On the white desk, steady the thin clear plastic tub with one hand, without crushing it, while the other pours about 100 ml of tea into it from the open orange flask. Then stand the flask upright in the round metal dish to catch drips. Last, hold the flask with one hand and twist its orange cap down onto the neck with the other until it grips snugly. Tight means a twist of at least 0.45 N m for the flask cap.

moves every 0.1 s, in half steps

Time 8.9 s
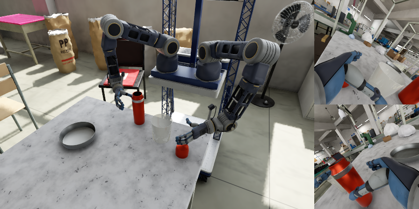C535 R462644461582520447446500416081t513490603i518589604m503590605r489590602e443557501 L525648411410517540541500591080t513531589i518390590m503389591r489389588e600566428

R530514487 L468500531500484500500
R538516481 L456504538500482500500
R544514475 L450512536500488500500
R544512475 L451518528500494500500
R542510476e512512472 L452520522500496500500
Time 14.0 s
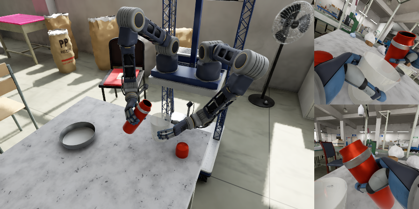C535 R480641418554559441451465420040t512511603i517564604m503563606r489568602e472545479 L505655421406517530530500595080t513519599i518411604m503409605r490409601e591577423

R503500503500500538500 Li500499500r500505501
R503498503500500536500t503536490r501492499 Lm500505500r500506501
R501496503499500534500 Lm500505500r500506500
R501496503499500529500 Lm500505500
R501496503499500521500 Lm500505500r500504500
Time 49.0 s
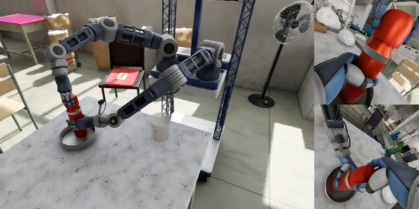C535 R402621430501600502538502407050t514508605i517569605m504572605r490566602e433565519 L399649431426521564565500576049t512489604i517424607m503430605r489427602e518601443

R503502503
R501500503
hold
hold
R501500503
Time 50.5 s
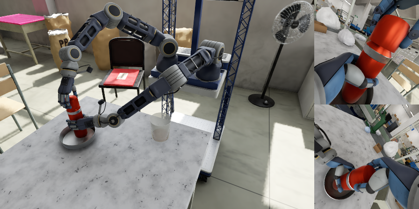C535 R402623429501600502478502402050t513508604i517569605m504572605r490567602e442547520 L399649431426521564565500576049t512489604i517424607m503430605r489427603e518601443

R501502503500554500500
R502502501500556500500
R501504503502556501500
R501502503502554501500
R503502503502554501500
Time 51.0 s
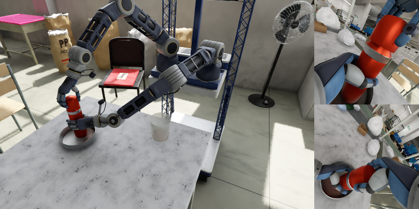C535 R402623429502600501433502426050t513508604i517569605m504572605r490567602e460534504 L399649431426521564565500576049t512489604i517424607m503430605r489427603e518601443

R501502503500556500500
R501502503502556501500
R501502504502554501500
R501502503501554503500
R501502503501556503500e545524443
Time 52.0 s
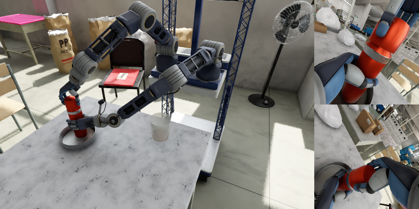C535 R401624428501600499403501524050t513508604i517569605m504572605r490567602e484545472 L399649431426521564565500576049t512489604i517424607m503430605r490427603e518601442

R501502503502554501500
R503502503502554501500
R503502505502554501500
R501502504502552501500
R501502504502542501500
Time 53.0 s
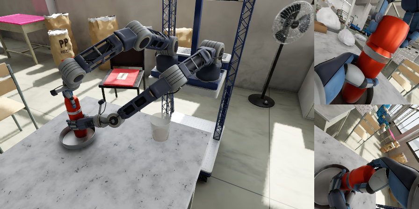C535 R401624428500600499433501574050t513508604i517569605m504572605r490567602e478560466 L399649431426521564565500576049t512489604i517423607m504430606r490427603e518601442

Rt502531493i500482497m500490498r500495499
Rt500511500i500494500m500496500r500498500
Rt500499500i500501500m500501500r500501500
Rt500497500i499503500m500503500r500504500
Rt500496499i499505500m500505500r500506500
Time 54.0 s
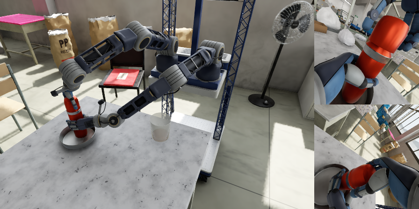C535 R401624429500600500432501574074t513495604i517582605m504582605r490581602e478560466 L399649431426521564565500576049t512489604i517423607m504430606r489427603e518601443

R501496503502478501500i500498500
R502496501502458501500
R504496499500440500500
R504496501500430500500
R504498501500426500500
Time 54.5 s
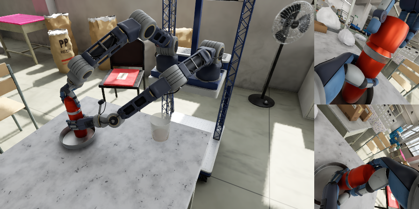C535 R401624429500600501407500537070t513498605i517580605m503581605r490581602e484547470 L399649431426521564565500576049t512489604i517423607m504430606r489427603e518601443

R504498501498426499500 Lt503463489i501512501m500516496
R504496501498426499500
R502496501500426500500
R502498501500426500500
R503500503499426497500
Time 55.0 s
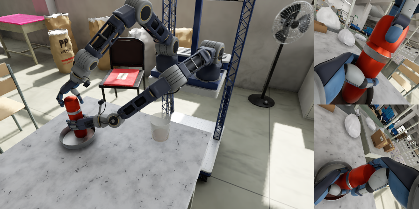C535 R402624428500600501406501467070t513498605i517580605m503581605r490581602e478534484 L399649431426521564565500576049t513489604i517423607m504430606r489427603e518601443

R503498503499428497500
R501496503498430499500
R503496503498432499500
R503498505499432497500
R501498504499430497500
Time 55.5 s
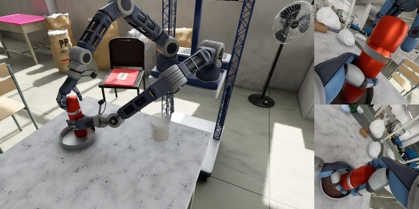C535 R403624429500600501447501415070t513498605i517580605m503581605r490581602e454536510 L399649431426521564565500576049t513489604i517423607m504430606r489427603e518601443

R499496504499428497500
R499496504499428497500
R498498506499438497500
R500500506499454497500 L502498501
R503500503498474499500
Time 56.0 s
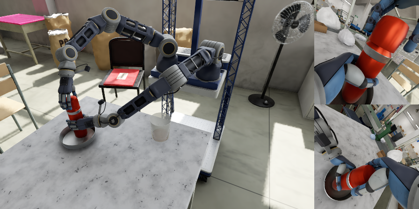C535 R402624429500600501504501400070t513498605i517580605m503581605r490581602e436556523 L399649431426521564565500576049t513489604i517423607m504430606r489427603e518601443

R501498503
hold
hold
hold
hold
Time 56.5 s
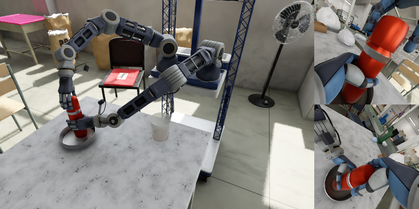C535 R402624430500600500508500400070t513498605i517580605m503581605r490581602e435557524 L399649431426521564565500576049t513489604i517423607m504430606r490427603e518601443

Rt500504500i500495500m500495500r500494500 L501498503
hold
Ri500496500m500495500r500494500
Rt500503500i500496500m500495500r499494500
Rt500503500i500496500m500495500r499494500
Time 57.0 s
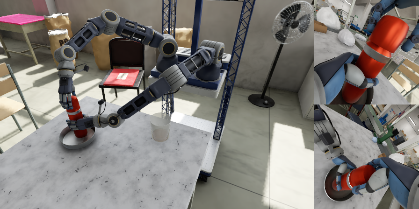C535 R402624429500600500508500400060t513502605i517575605m503575605r490573602e435557524 L399649431426521564565500576049t513489604i518423607m504430606r490427603e518601443

Ri500496500m500498500r500495500
Rt500503500i500495500m500501500r500495500
Rt500503500r500495500 L502498501
Ri500501500r500495500
Rt500499500r500501500
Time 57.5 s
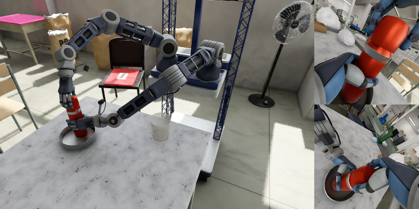C535 R402624429500600500508500400055t513505605i517571605m503575605r489567602e436557524 L399649431426521564565500576049t513489604i518424607m504430606r490427603e518601443

Rt500510500i500494500m500496500r500499500
Rt501525496i500484498m501492499r501496500
Rt503538490i500476496m501488498r501494499
Rt503537490m501488498r501494499
R502498501502502501500t502539488i499474494m500485497r500493499
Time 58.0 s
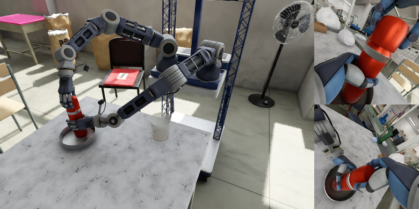C535 R402624429500600500508500400049t514510605i518570605m503573605r490568602e435557524 L399649431426521564565500576049t513489604i518424607m504430606r490427603e518601443

R502498501502512501500
R502498501500526500500m500486498
R502500501500540500500i499474494m501487498
R502500501502550501500
R502500501502554501500
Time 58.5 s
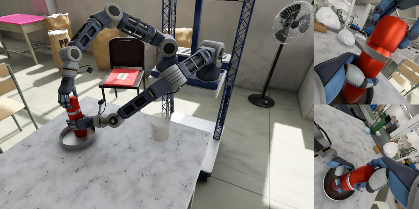C535 R402624429500600501479501402048t514510605i518569605m503571605r489568602e442547521 L399649431426521564565500576049t513489604i518423607m504430606r490427603e518601443

R502500501502554501500
R502500501502554501500
R501500503500554500500
R501500503500554500500
R501502503503554499500
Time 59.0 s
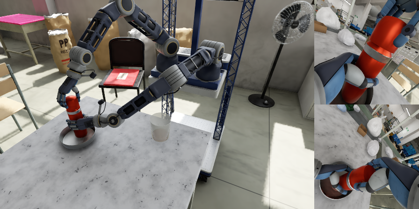C535 R402624429500600500434500425048t514510605i518569605m503571605r489568602e460534504 L399649431426521564565500576049t513489604i518423607m504430606r490427603e517601443

R502502501503554499500
R501500503502556501500
R502500501502556501500
R502500501503554499500
R502500501503554499500
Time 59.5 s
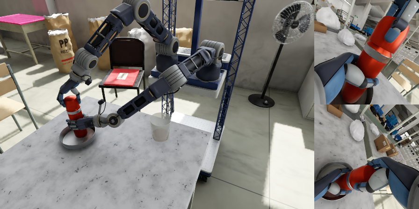C535 R401624429501600500405501468048t514509605i519569605m503571605r489568602e478535484 L399649432426521564565500576049t513489604i518424607m504430606r490427603e518601443

R502500501502556501500
R502500501502554501500
R501500503502550501500
R503500503500540500500
R503500503500526500500
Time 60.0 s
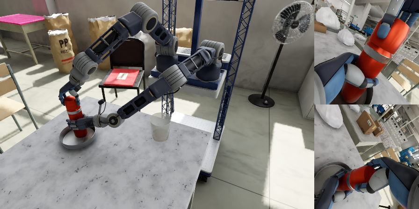C535 R401624428500600500401500514048t509509605i520568605m504572605r489567602e486543473 L399649432426521564566501575049t512489604i518424607m504430606r490427603e518601443

hold
R503500503501504498500t508540487r502493499
hold
Rt510540487
R501500503500502500500
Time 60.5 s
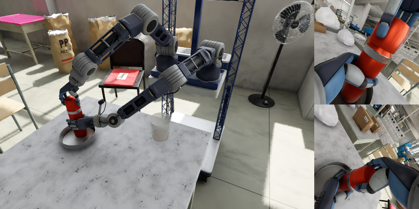C535 R401624428500600500402500519048t509509604i520568605m504572605r489568602e486544472 L399649432426521564566501575049t512489604i518424607m504430606r490427603e517601443

R501500503500510500500
R503500503501518498500t510540487 L503498497t504464490i498511501m499516496r501505500
R503500503501524498500
R501500503500528500500
R499500504500528500500
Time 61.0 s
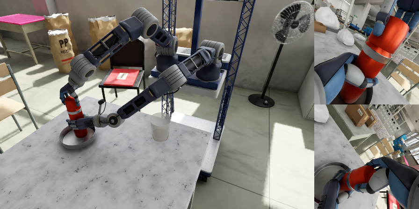C535 R401624428500600501406500535048t510508604i520568605m504571605r490567602e486548469 L399649432427521564566501575047t512487604i517423607m503432605r490428603e517601443

R501500504500526500500t511541487i496476494
R501500504500518500500
hold
Rt513541487
hold
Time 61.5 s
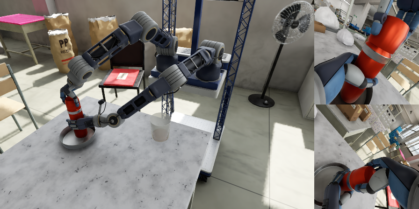C535 R401624428500600501411500545048t510508604i519567605m504571605r490567602e486551467 L399649432427521565566501575047t512487604i517423607m503432605r490428603e517601443

hold
R501500504500508500500t513541487
R501500504500514500500
R501500504500518500500
R501500504501518498500
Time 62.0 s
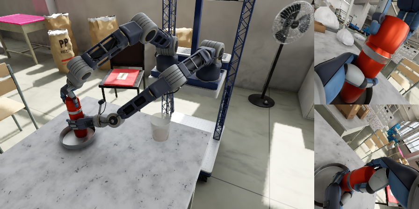C535 R401624428500600501414499550048t512508604i519566605m504570605r490567602e485552467 L399649432427521565567501575047t512487604i517423607m503432605r490428603e517601443

hold
R501500503500508500500t512542487i497478495m499489499
hold
hold
R503500505t511536490i497481496m499490499r501494499 Lt505470493i500511501m500511497r500504500
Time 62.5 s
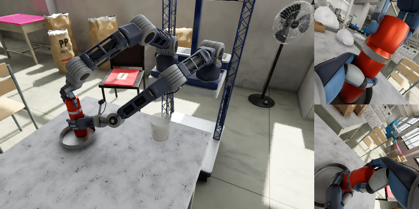C535 R401624428500600501416499554048t512508605i519566605m503570605r490567602e484554466 L399649432427521565567501574047t512487604i517423607m503432605r490428603e517601443

R503500505500502500500t505516498i498492499m500496499r500497500 Lt502487498i500504500m500505499r500502500
Rt500499500i500501500m500501500r500501500 Lt500501500i500499500m500499500r500499500
R501500504500502500500t500497500i500503500m501503500r500503500 Lt500502500i500496500m500497500r500497500
R501500503500500500500t500496500i500505500m500505500r500505500 Lt500503500i500495499m500495500r500495500
Rt500488499i499514500m500513500r500513500 Lt500517500i500483493m500482499r500486500
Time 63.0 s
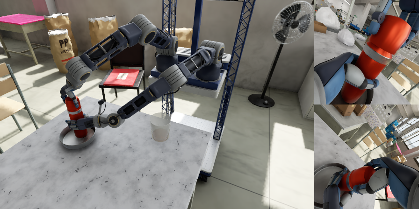C535 R401624429500600501416499554055t513504604i520569605m504573605r489570602e484553466 L399649431426521564566500576056t512493604i518418606m504429605r490425603e518601443

R502498501500498500500t500479496i499521498m500516500r500518500 Lt500521498i499479489m500480500r500485499
Rt501485498i499514499 L501496503t501520497i500476485m500486500r499489499
R502494501498498499500t501494499i499507499 Lt501507498i500484489
R502490501t500502501i499502500r500504500 L502496501t501500500i501500498
R501474503500498500500 L504496499t500497501i500509505r500499500
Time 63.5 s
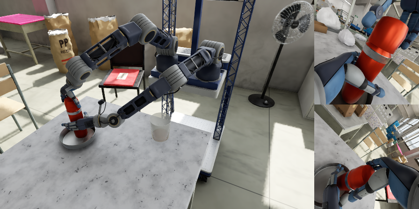C535 R401623429500600500415500553081t513487602i518589604m504589605r489589602e485553467 L399649431426521564565500576080t513513602i517395594m503410606r490411602e518601442

R501454503 L511492493i500512508
R502434501 L525484481i500511507
R502424501 L540476469i500508505
R501420503 L552468459
R501426503 L558466452
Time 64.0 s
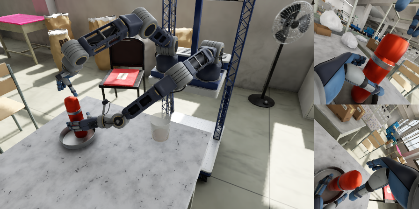C535 R401606429500600501415500552081t513489603i518589604m504589605r489590602e485546470 L407644424426521564565500576080t513510603i517410604m503410606r490410602e524594437

R501444503 L561464451e549466468
R501464503 L558466454
R499480502 L543474466
L528482480
L513490492
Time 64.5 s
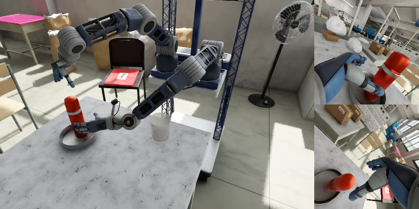C535 R401598429500600501415500552081t513489603i518589604m504589605r489590602e484544472 L420637413426521564565500576080t513510603i517411604m503410606r490410602e535586431

hold
hold
L502498501
hold
hold
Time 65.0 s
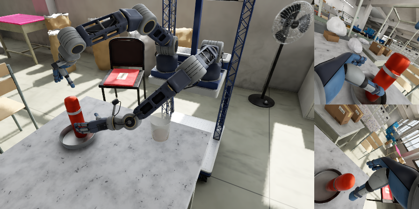C535 R401598429500600501415500552081t513489603i518589604m504589605r489590602e484544472 L420636413426521564565500576080t513510603i517411604m503410606r490410602e535586431

L499498502
R501498504 L499498504
hold
hold
hold
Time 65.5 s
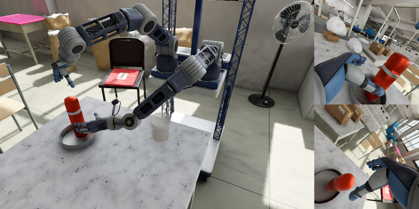C535 R401598429500600501415500552081t513489603i518589604m504589605r489590602e484544472 L420636413426521564565500576080t513510603i517411604m503410606r490410602e535586431

hold
hold
hold
hold
hold
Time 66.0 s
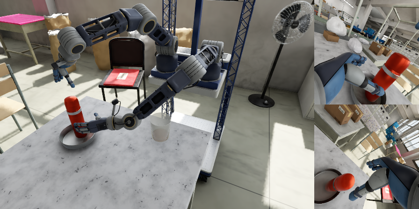C535 R401598429500600501415500552081t513489603i518589604m504589605r489590602e484544472 L420636413426521564565500576080t513510603i517411604m503410606r490410602e535586431

hold
hold
hold
hold
hold
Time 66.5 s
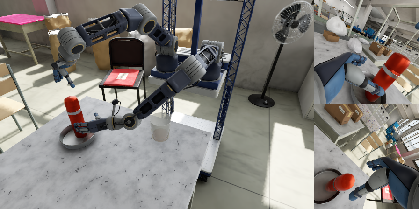C535 R401598429500600501415500552081t513489603i518589604m504589605r489590602e484544472 L420636413426521564565500576080t513510603i517411604m503410606r490410602e535586431

hold
hold
hold
hold
hold
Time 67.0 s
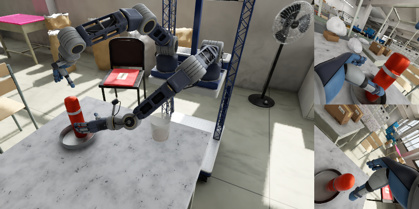C535 R401598429500600501415500552081t513489603i518589604m504589605r489590602e484544472 L420636413426521564565500576080t513510603i517411604m503410606r490410602e535586431

done
